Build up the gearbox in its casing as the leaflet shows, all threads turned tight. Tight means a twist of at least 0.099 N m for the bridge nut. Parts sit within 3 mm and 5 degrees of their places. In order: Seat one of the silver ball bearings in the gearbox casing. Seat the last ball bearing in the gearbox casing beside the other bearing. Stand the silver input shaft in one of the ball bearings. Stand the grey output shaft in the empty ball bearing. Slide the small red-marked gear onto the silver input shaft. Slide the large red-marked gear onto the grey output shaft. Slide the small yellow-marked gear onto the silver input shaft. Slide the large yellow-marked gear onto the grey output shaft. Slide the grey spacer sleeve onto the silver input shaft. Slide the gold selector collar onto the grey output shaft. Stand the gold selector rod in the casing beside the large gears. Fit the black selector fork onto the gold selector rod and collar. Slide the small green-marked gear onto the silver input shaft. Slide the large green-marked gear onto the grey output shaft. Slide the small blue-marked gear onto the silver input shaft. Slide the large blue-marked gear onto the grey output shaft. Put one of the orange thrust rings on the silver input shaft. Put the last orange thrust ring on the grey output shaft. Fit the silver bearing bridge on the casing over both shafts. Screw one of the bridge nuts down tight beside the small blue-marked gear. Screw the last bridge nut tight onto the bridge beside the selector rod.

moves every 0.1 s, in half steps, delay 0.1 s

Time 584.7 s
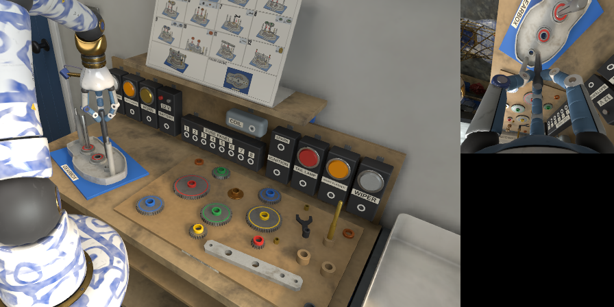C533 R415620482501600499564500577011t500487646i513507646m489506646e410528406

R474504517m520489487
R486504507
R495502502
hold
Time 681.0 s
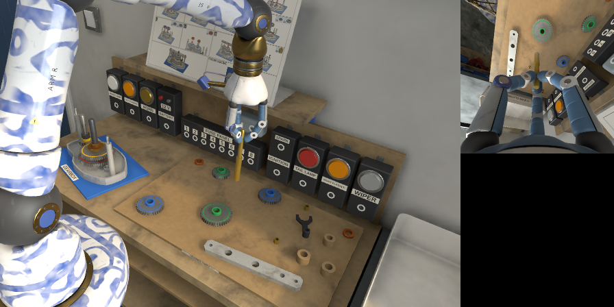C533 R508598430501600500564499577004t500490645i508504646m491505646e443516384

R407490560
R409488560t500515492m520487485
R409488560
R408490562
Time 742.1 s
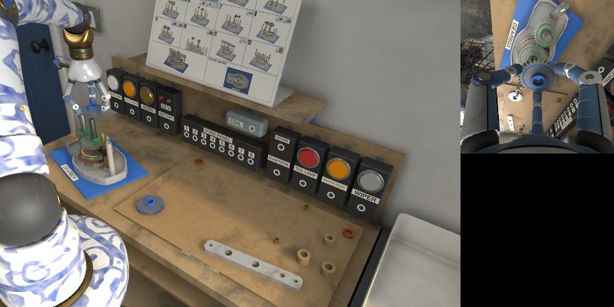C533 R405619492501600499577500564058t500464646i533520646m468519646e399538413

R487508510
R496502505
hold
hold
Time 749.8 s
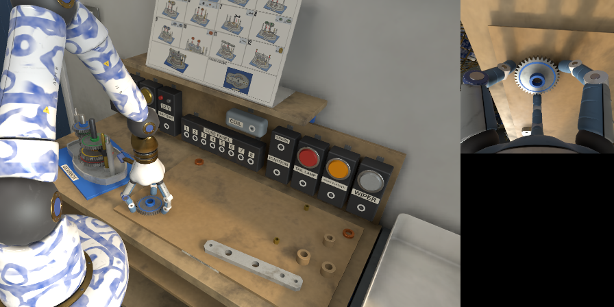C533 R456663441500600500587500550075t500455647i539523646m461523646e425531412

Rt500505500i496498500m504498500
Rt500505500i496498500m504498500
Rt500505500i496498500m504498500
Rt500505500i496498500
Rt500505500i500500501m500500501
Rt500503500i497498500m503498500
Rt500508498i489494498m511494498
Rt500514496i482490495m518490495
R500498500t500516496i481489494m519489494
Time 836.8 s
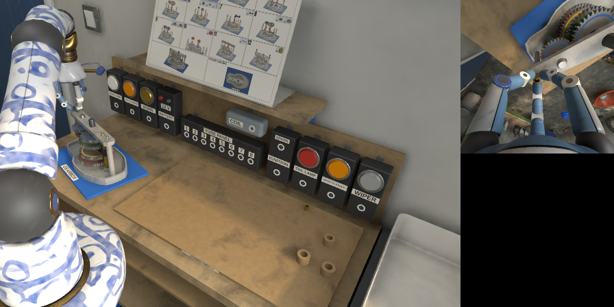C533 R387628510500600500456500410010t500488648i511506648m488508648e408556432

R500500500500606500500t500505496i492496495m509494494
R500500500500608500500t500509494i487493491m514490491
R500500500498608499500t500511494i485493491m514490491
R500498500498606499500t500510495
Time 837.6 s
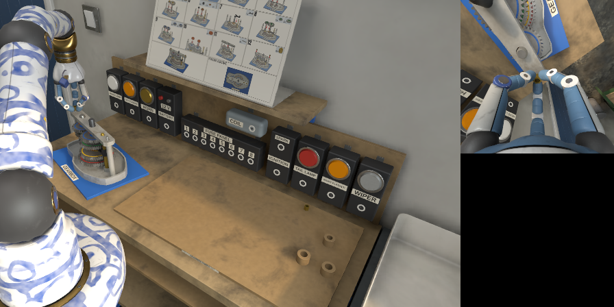C533 R387628509500600500408500539008t500489646i510505646m490507646e403556430

R502498501500608500500
R502498501500608500500
R504498502500608500500
R504498502500608500500m512490493e482504497
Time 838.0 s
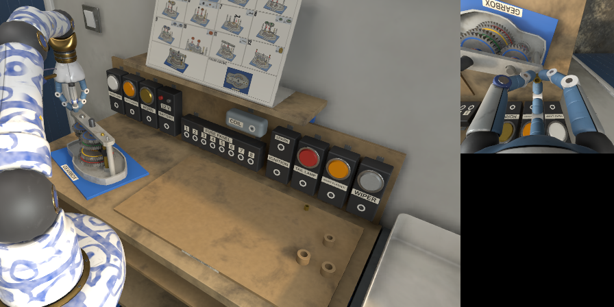C533 R387628509500600500466500594008t500488646i511505646m490507646e400557430

R504498502500608500500
R502498501500608500500
R504498500500610500500
R503498499500608500500
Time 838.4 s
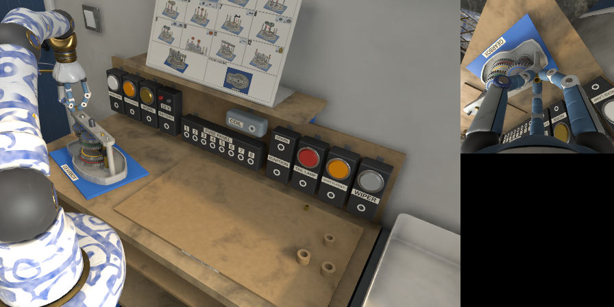C533 R387628510500600500545500589008t500488646i511505646m490506647e397558429

R503498499500606500500i484495491
R504498500500606500500
R503498499500608500500
R503498499500608500500
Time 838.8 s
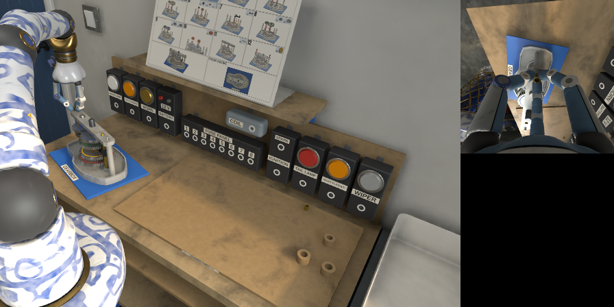C533 R387628510500600500596500529008t500488647i510505646m489506647e395558429

R503498499500608500500
R503498499500610500500e484510498
R503498499500608500500
R503498499500600500500i486494492
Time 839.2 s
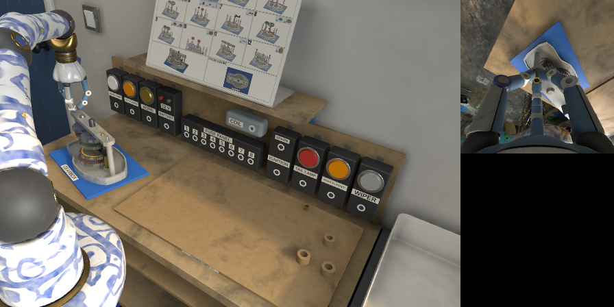C533 R387628510500600500586500449008t500488647i509505646m489505647e392560428

R501498498500562500500
R500498500500522500500
hold
Rt500508496i491496495m509495494
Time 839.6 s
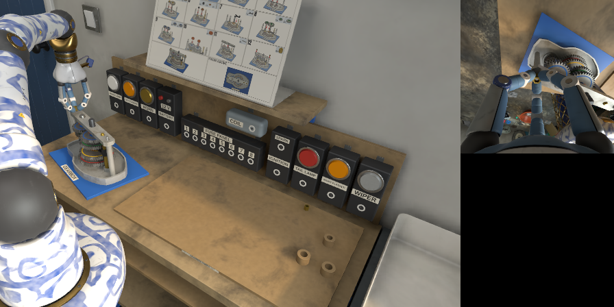C533 R387628510500600500561500421008t500488646i509505646m488506647e391561428

hold
Rm510494494
hold
R503496499
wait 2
Rt500506497i493497496m508496496
R501498498500498500500t500502499i498499499m503499499
R501498498500488500500t500499500i501500500m499500500
R501498498500474500500t500499500i501501500m499501500
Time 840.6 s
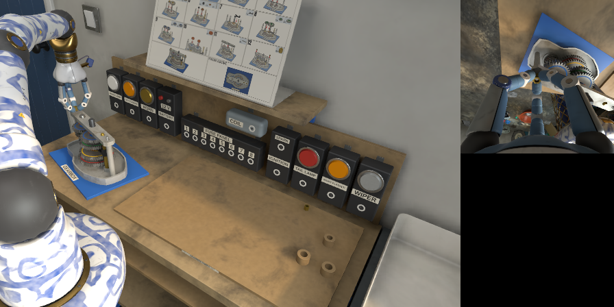C533 R387628510500600500562500422009t500487647i510506646m488506647e391561428

R501498498500442500500t500499500i501501500m498501500
R500498500501414498500t500498500i502501500m498501500
R500498500501400498500t500497500i503502500m497502500
R501498498500398500500t500497499
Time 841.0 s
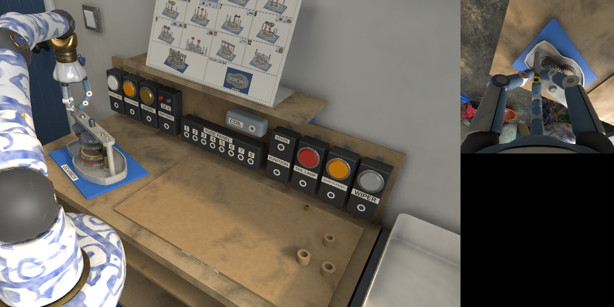C533 R387628510500600500588500453014t500484647i511507647m486507647e392560428

R501500498500396500500i502501500
R500500500500398500500i502501500m500501500
R500500500500398500500i502501500e507498503
R500498500500398500500
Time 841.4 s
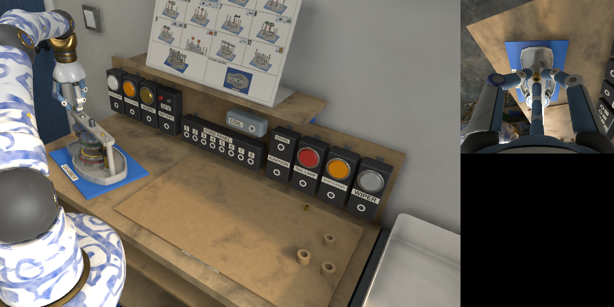C533 R387628509500600500596500528020t500482646i514508646m484509647e395558428

R500498500500398500500
R500498500500396500500
R500500500500398500500
R500500500500398500500
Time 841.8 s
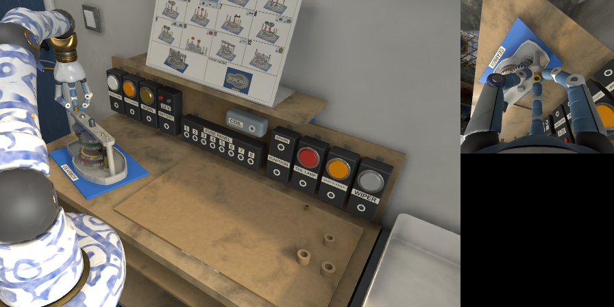C533 R387628510500600500550500587021t500482646i515509646m484509647e397557429

R500500500500398500500
R501500498500396500500
R501500498500398500500e506498500
R500498500500398500500
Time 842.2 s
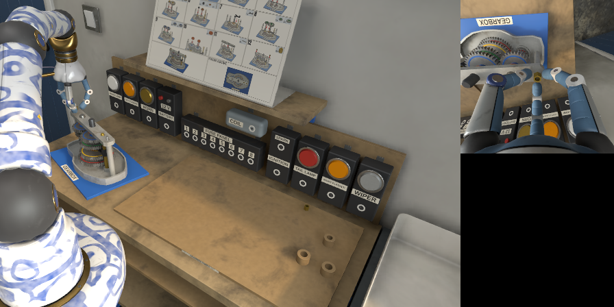C533 R387628509500600500466500594021t500482646i515509646m484509647e400556429

R500500500500396500500
R500500500501396498500
R501498498501398498500
R500498500500398500500
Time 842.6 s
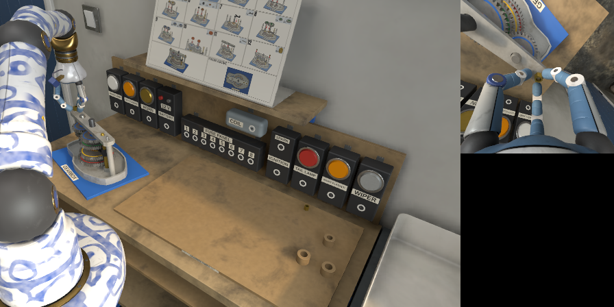C533 R387628510500600500410500543021t500482646i515509646m484509647e402556430

R500500500500398500500
R500500500500398500500
R501500498500400500500
R501500498500398500500
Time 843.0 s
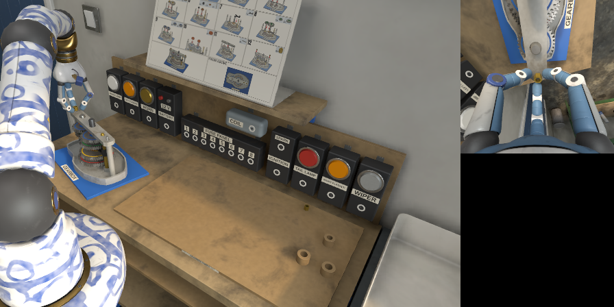C533 R387628510500600500403500477021t500482646i515509646m484509647e405556431

R500498500500396500500
R500498500500404500500e506500502
R500500500500440500500
hold
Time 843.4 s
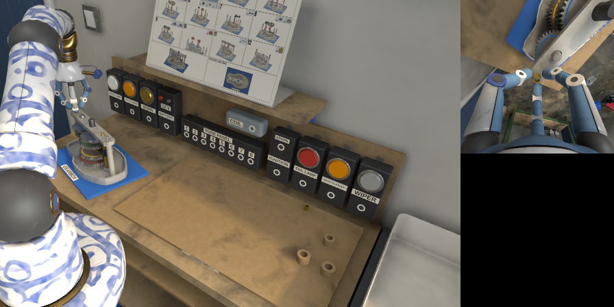C533 R387628509500600499445500417021t500482646i515509646m484509647e407556431

R500500500502498501500
hold
hold
hold
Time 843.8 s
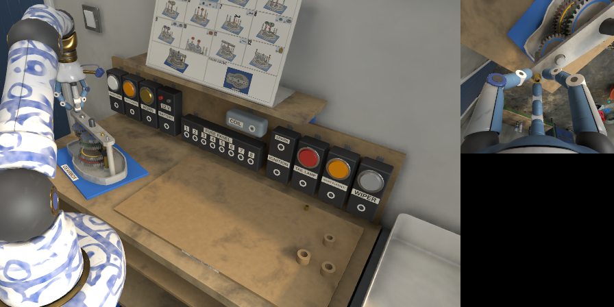C533 R387628509500600500453500412021t500482646i515509646m484509647e407555431

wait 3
R502502501
hold
R500500500
hold
R501498498500502500500t500504500i496497500m505497499
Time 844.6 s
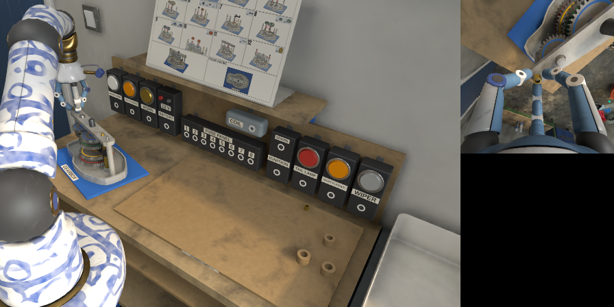C533 R387628510500600500452500412021t500482646i515509646m484509647e407555431

R502500501500504500500
R502500501500508500500t500504500i496497500m505497500
R500500500500514500500t500504500i495498500m500500499
R500500500500536500500t500504500i495498500m500500499
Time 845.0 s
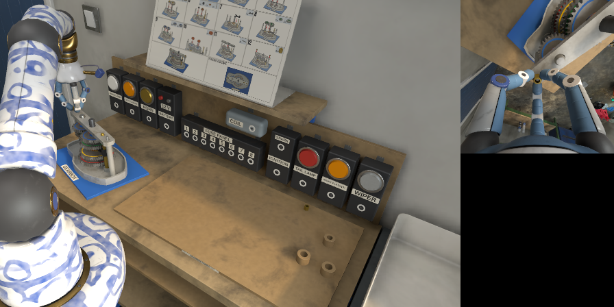C533 R387628510500600500448500414012t500486646i512506647m487508647e407556431

R500500500500572500500t500504500i499500499
R500500500498594499500t500501500i496498498m504497499
R500500500497600501500t500504498i491495495m509493496
R500500500500602500500t500508495i485493492m514491493
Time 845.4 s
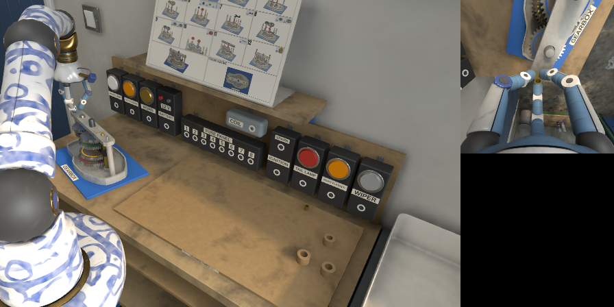C533 R387628510500600500407500463010t500488647i511505647m487508647e405556431

R500500500500604500500t500509495i483493491m514491492
R500498500500604500500
R501498503500604500500t500509495
R501498503500602500500i484494491
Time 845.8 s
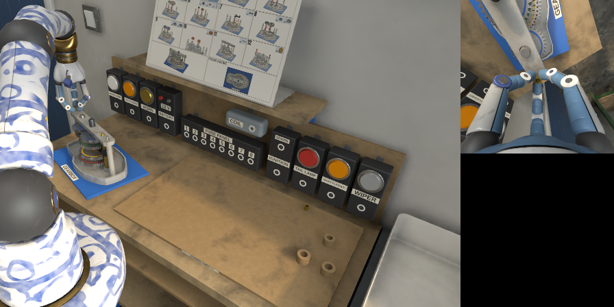C533 R387628509500600500405500530009t500489646i511505647m488507646e403556430

R502498501500602500500i483495491m512493493e483504495
R504498502500602500500
R503498503500602500500
R503498503500602500500
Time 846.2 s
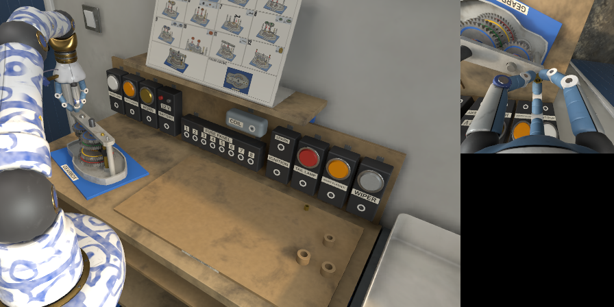C533 R387628509500600500452500588008t500489646i511505647m489507646e400557430

R504498502500604500500
R504498502500602500500
R506498502501602498500
R506498502501604498500
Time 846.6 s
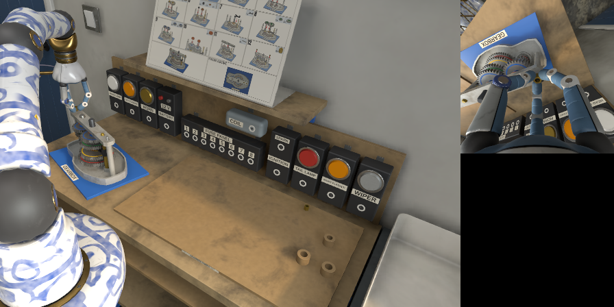C533 R387628509500600500527500596008t500488646i511505647m489506646e398557429

R506498502500604500500
R506498502500602500500m512496494
R506498500500602500500e484506498
R506498500500604500500
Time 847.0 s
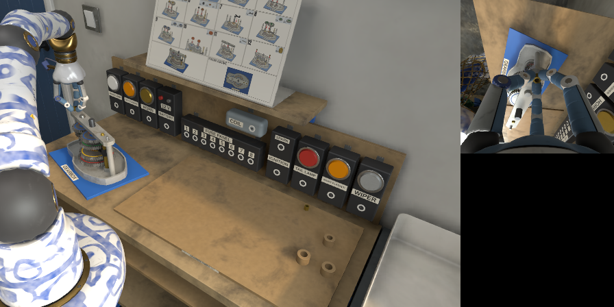C533 R387628510500600500591501541008t500488646i510505647m489506646e395559429

R504498500501602498500
R506498500501602498500
R504498500500602500500
R504498500500604500500
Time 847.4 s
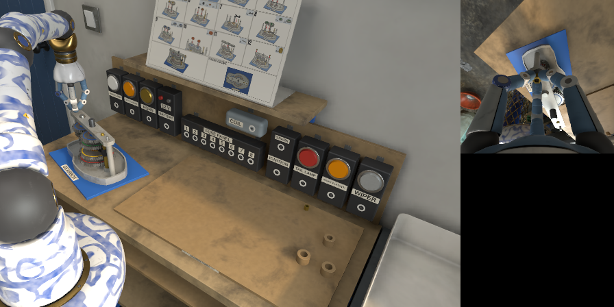C533 R387628510500600500594500466008t500488646i510505647m488506646e393560428

R504498500500604500500
R504498500500580500500
R504498500500538500500
Ri486493491
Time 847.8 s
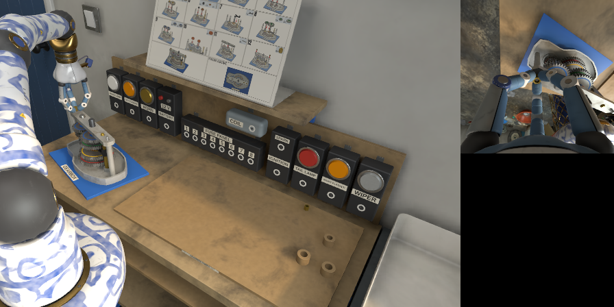C533 R387628510500600500562500422008t500488646i509506646m488506646e391561428

hold
R503498499
Rt500505498i493496496m507498497
Rt500501500i500501500m501500500
R503498499500492500500t500499500i501501500m499501500
R503500499500482500500t500499500i501501500m499501500
R503500499500458500500t500498499i502501499m498501499
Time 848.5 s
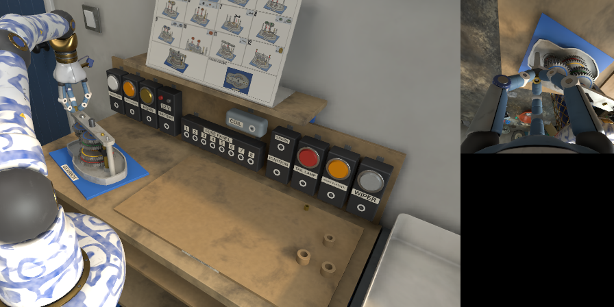C533 R387628510500600500563500422011t500487647i510506647m486507647e391561428

R501500498500424500500t500498499i502501500m498501500
R500500500501402498500t500497499i503502500m497502500e504498502
R500498500501392498500m499501500
R500498500500392500500t500498500
